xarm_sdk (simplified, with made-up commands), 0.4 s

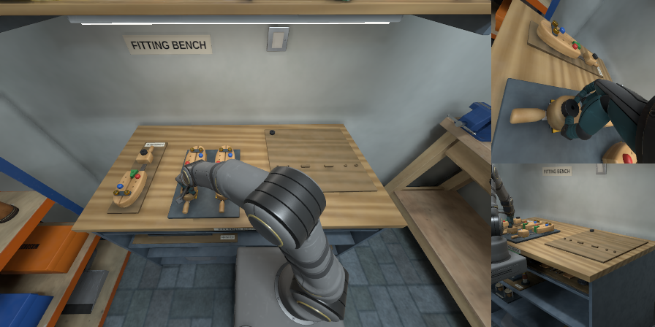R 367 384 53, -1 0 -100, 65 76 -1, 14, tips 11 21 91, 14 56 91, 6 38 53. Base. Head 0 49. Camera 16 158 624, 65 0 -76, 0 -100 0
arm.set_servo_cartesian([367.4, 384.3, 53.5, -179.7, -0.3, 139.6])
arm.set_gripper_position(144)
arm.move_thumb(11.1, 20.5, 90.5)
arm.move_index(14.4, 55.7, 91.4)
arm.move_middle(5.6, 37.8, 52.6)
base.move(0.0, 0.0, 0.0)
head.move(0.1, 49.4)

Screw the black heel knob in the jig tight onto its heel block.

arm.set_servo_cartesian([367.1, 384.9, 53.2, -179.6, -0.4, 132.3])
arm.set_gripper_position(0)
arm.move_thumb(18.2, 38.4, 82.5)
arm.move_index(17.8, 39.5, 81.9)
arm.move_middle(5.6, 37.3, 53.3)
